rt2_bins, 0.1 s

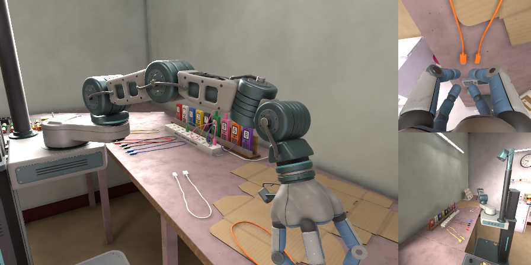R 300 -765 74, -7 -47 -88, 61 -72 34, 31, tips 0 -25 157, 25 0 157, 0 25 157, -25 0 157. Base. Camera -42 -921 416, 54 79 -30, 83 -56 1

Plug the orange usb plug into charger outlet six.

0 128 129 125 118 129 128 205 128 128 128 128 128 128 128 128 128 128 128 128 128 128 128
